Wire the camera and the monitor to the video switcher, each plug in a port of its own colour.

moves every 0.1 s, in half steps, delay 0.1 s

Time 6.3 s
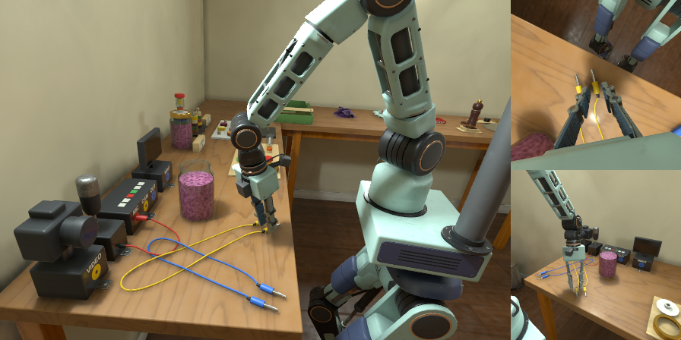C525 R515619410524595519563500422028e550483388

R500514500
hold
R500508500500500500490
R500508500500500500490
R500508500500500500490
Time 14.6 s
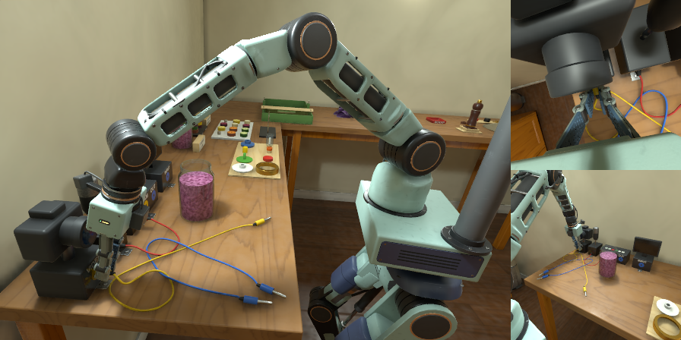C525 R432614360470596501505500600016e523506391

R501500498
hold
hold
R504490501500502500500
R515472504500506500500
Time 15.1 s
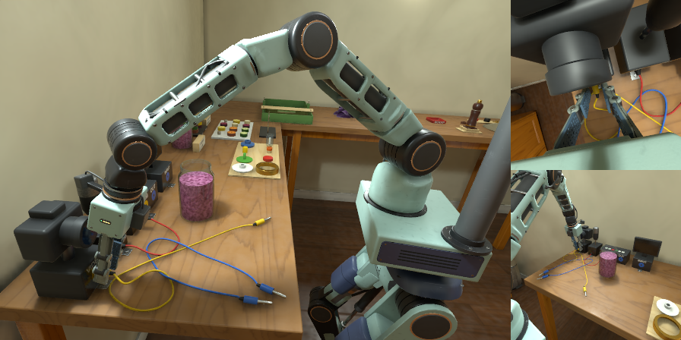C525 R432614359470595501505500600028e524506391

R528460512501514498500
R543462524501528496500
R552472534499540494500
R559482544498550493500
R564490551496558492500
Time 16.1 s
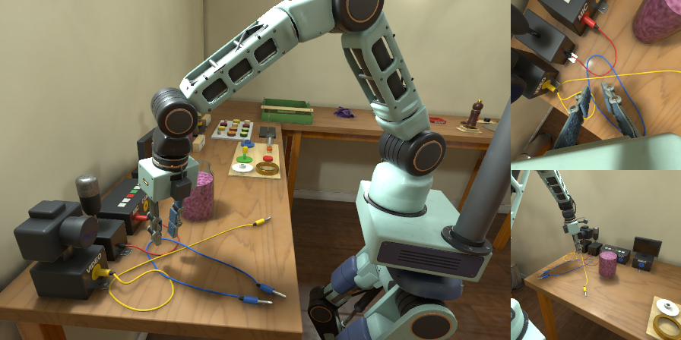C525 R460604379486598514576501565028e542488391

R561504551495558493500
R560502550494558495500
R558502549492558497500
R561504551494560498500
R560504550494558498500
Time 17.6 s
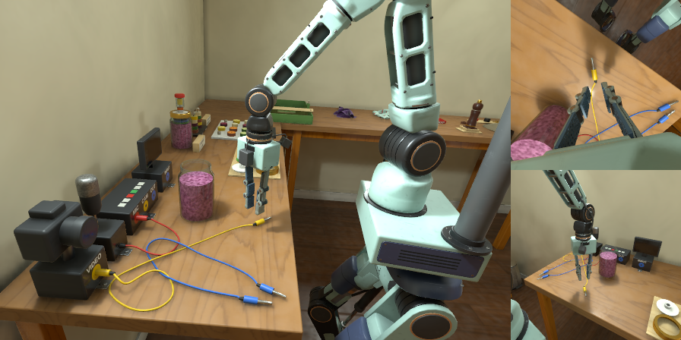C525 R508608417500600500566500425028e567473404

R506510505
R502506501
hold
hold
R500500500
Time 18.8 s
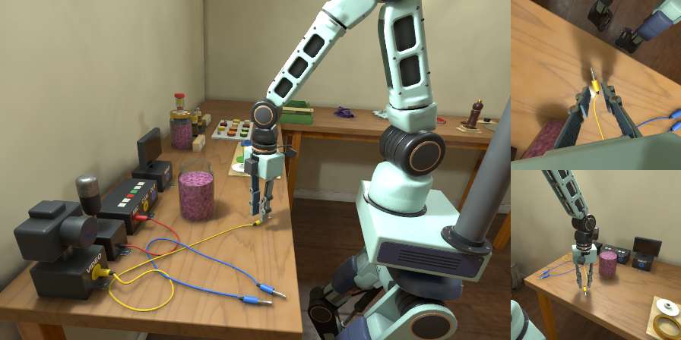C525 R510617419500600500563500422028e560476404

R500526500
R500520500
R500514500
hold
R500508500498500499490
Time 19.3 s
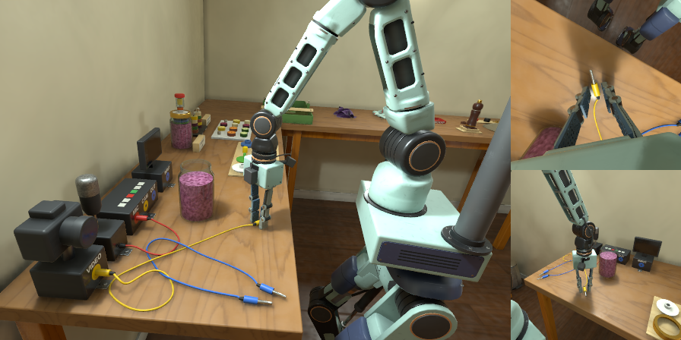C525 R510621419500600500563500422028e556477404

R500508500500500500490
R500508500500500500490
R501506498500500500490
R500506500499500502491
R500506500500500500486
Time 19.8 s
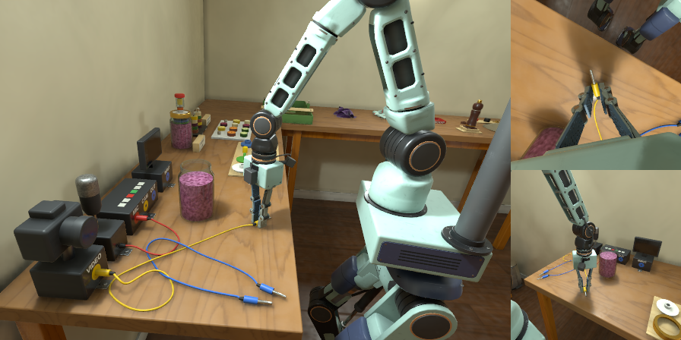C525 R510622419500600500563500422013e556477405

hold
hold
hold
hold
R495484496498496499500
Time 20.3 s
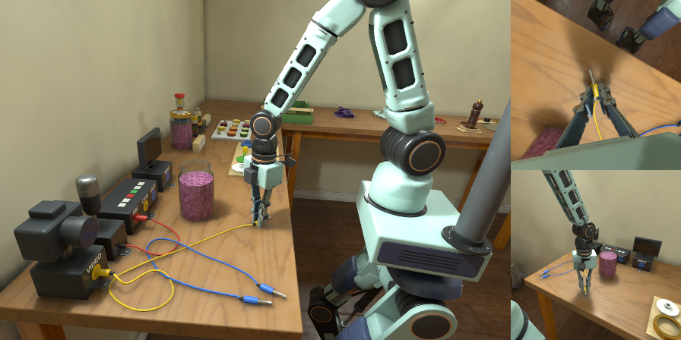C525 R510622419500600500563500422012e556478404

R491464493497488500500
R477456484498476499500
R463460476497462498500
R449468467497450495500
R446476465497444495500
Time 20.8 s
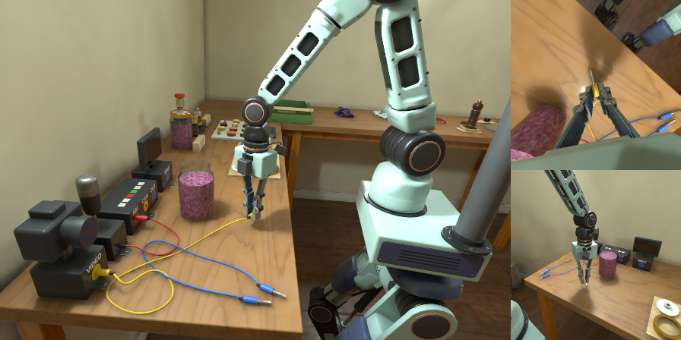C525 R503612414502600498582497443014e559476404

R445480464497442495500
R443484462495442496500
R443488465497442495500
R444492468498442493500
R442496470498442493500
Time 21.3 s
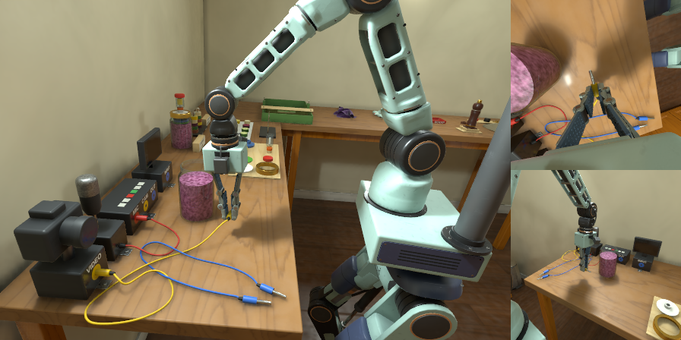C525 R487608405510600499599490495012e548482403

R443498472499442494500e453532501
R442498477501442496500
R440498483501442496500
R438498491501442496500
R436500500504442495500
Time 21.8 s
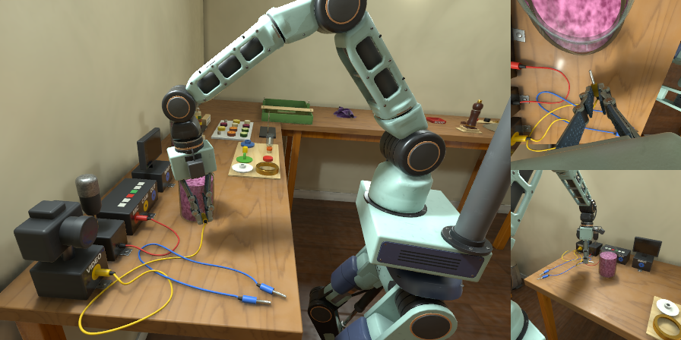C525 R471607400515599506587484547012e535492402

R434500512505442497500
R434502519505442497500
R437502531505442497500
R442502538506442499500
R448506543506442499500
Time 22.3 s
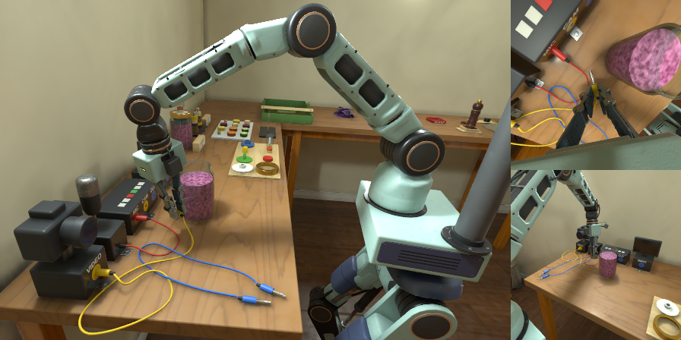C525 R454607406512597519548477585012e525503403

R454512548507442501500
R466522549506448502500
R478528544504456501500
R489530533504470501500
R494528521502484501500
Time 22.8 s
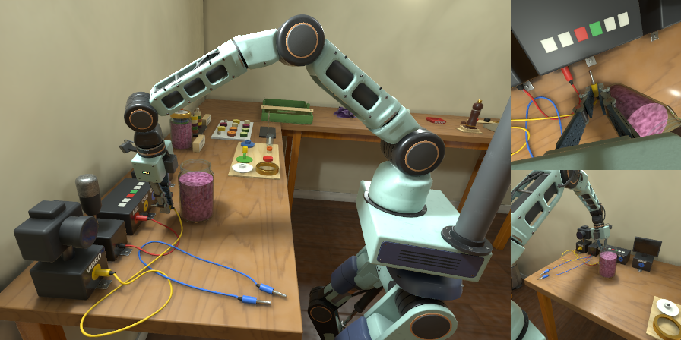C525 R446613418502596527508473596012e522506407

R494516511502492501500
R495504503500498500500
R496500499
R497500500
hold
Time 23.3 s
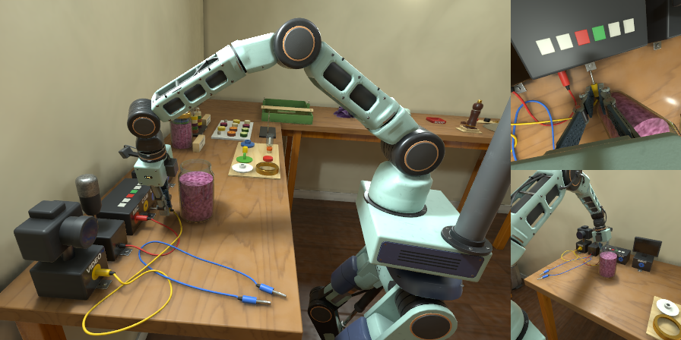C525 R444615419501596527505473596012e521507408

hold
hold
R496498505500500503500
R494498511501498506500
R492498514501498506500
R491498511499498504500
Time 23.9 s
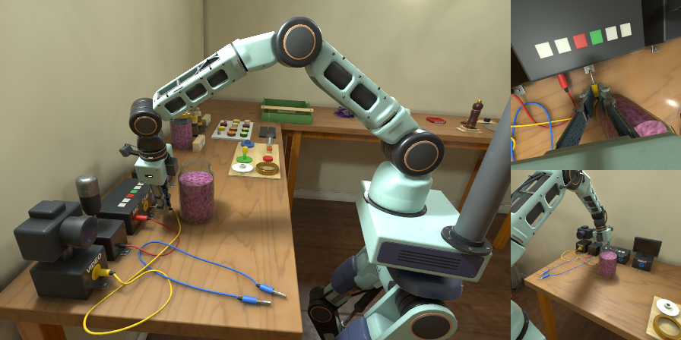C525 R443615421498596528505473596012e522506408

R491498505500500503500
R490500500
R491500498
R490500500
R489500501
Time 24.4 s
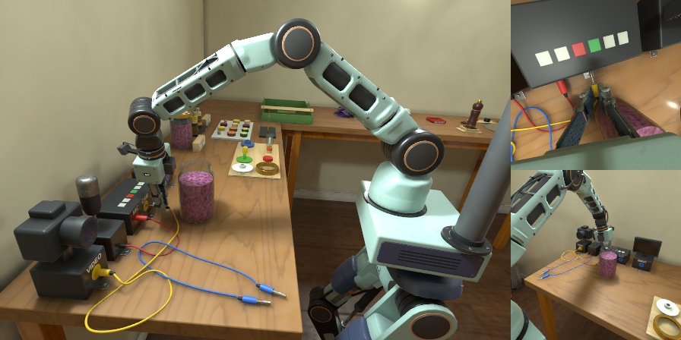C525 R441615422498596528505472596012e521508408

R487500500
hold
hold
hold
R492498501
R484498500
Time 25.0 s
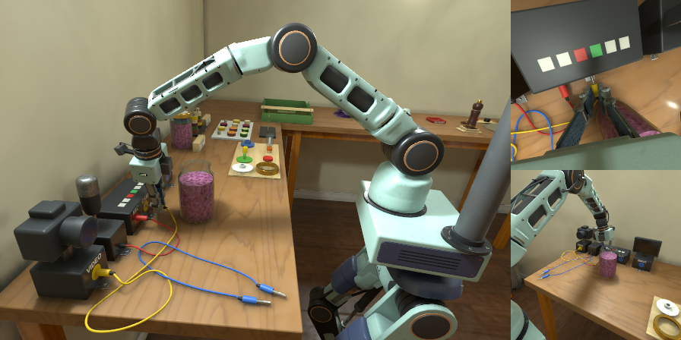C525 R439615422498596528505472596012e520510408

R480498502
R479498501
R476498501
R473498502
R470498502
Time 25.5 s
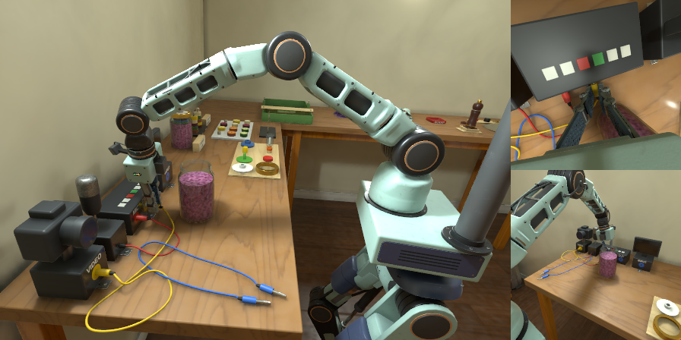C525 R436615422499596528505472596012e517515408

R469498501
R473498502
R475500503499498507500
hold
hold
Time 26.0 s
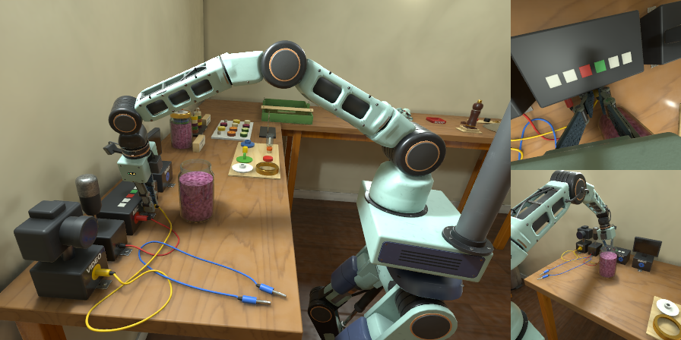C525 R433615422500596527505473596012e515518408

R483500502
R492500501
R497500500
R502500501
hold
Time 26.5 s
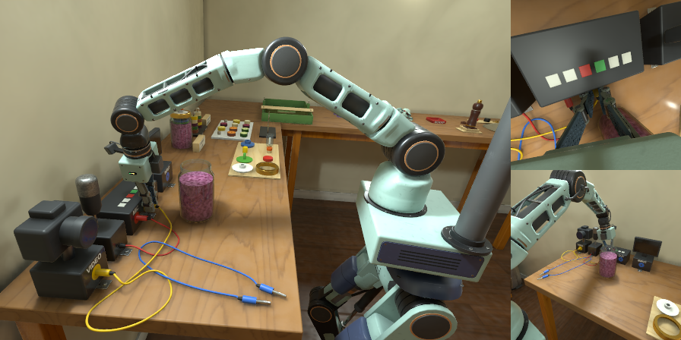C525 R433615422498596527505473596012e517515409

R502498501
hold
hold
R502498501502500501516
hold
R501500498
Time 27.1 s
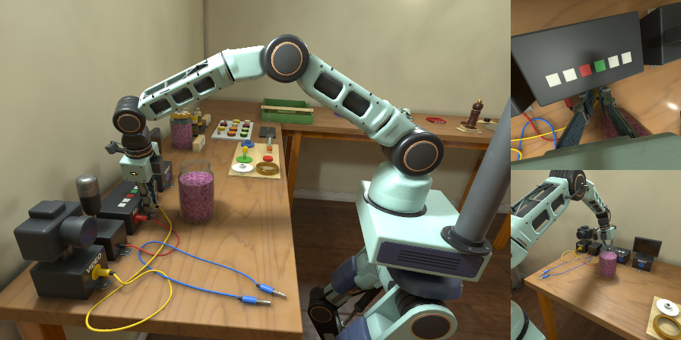C525 R434615423498596528505472596019e517514408

hold
R504490495500498500500
R507470488499494502500
R519460477497484500500
R533462465497468500500
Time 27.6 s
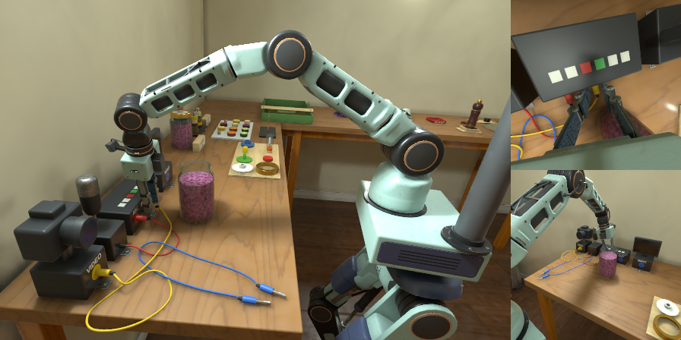C525 R435611421495596527502473596028e520509408

R545472459496456499500
R553480455494446501500
R559486452493440499500e557440525
R560490453494440498500
R559494455492440497500
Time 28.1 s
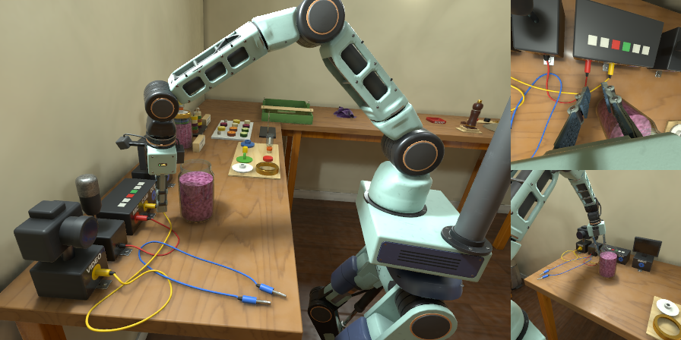C525 R448605408484597518457477587028e535492412

R559498455494440495500
R560500456494442495500
R559500458494442495500
R559500458497440495500
R560502456497438495500
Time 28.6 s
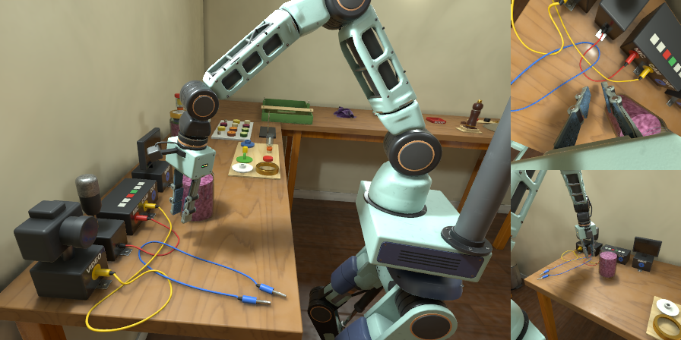C525 R464604396482598503416483551028e546484417

R560502456495440493500
R561502459496442492500
R561502459499440492500
R560502456499438492500
R560502456498440493500
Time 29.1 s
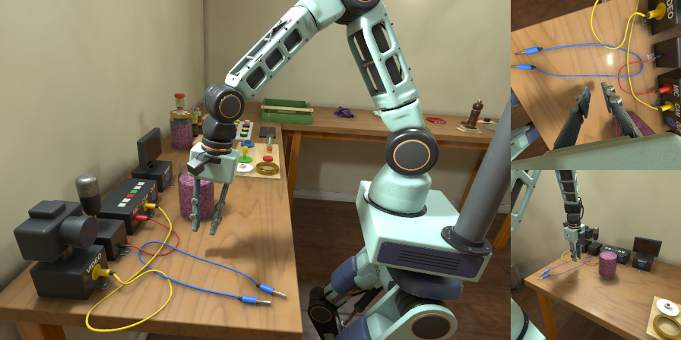C525 R481604384489599492401489498028e551482422

R562504457498440493500
R562504457501440493500
R559504458503440492500e488508511
R562506457503440492500e485510509
R561506459502440494500e484508500
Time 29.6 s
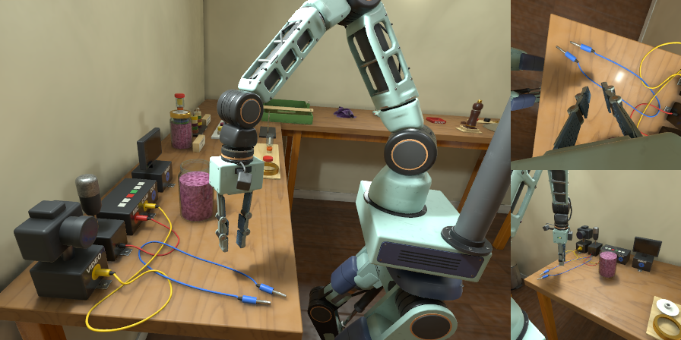C525 R497605372501600490417495444028e550483424

R561506459502442494500e484508495
R554508461502450494500e482508491
R545512469502460494500
R533516478502474497500
R518514487501486498500
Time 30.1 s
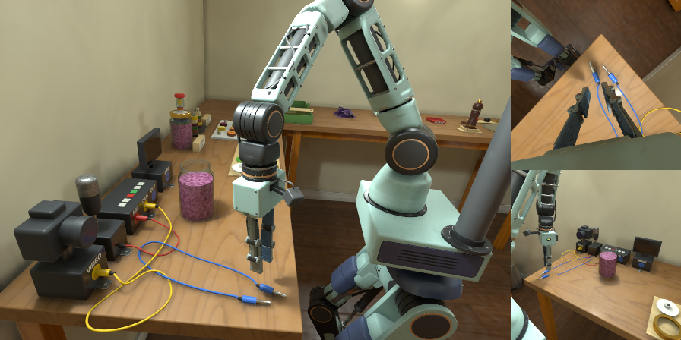C525 R511608362509599495451500413028e545485422

R508510493
hold
R500502500
R500502500
hold
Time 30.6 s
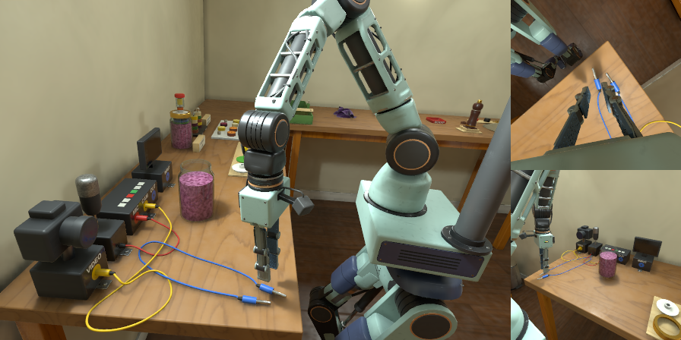C525 R513610360510599496455501411028e544486421

hold
hold
R498516499499496502500
R495534496499494502500
R495536496500494500500
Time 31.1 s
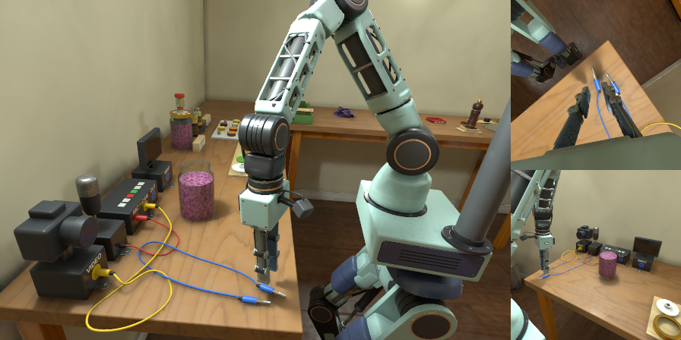C525 R513614360509599495457500410029e542487421

R497530498500496500500
R497526500499498502500
R500524500
R500520500
R500514500
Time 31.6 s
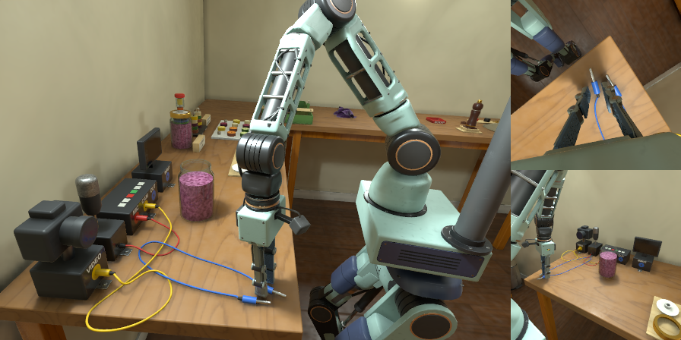C525 R512621360509599495459499409029e537491419

R500508500
hold
hold
R500504500500500500472
hold
hold
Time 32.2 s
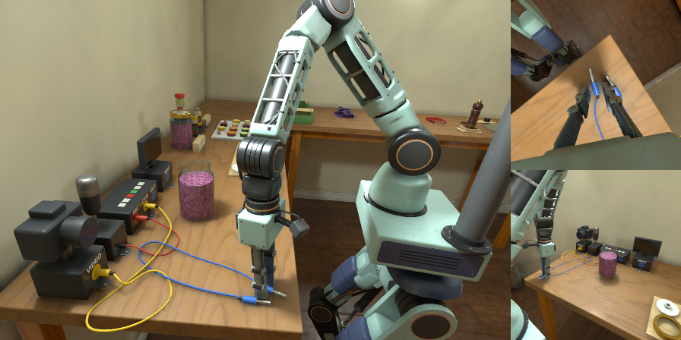C525 R512621360509600496459500409026e537491419

hold
hold
hold
hold
hold
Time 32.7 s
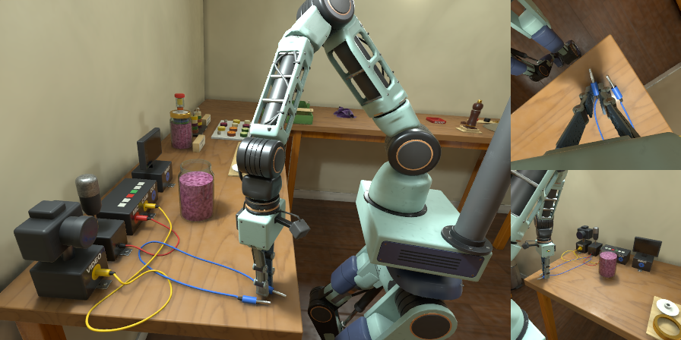C525 R512622360509600496459500409013e537491419

R495480503501504498500
R485458509501512498500
R469452524505526497500
R450456537509542495500
R437466544511552493500
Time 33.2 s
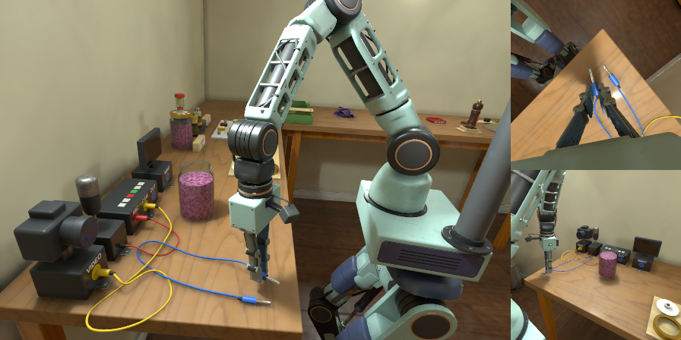C525 R506612365511599497442504419013e541488421

R429470548512558492500
R426476551512560489500
R425478553512562489500
R426484554509562489500
R426486551507560488500
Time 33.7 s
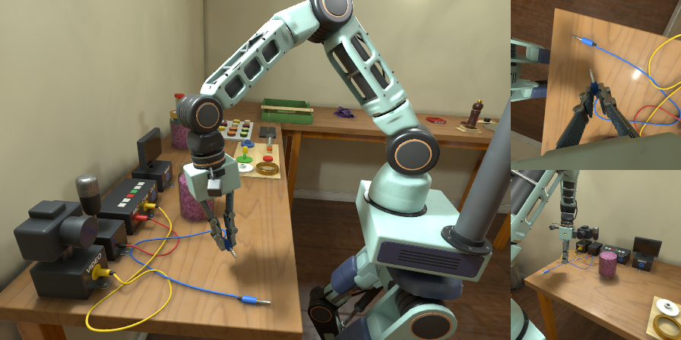C525 R486606379520598498409518464013e536493423

R425488553506560487500
R425488553506560487500
R428488552503560487500
R428490552500560487500
R429492551497558488500
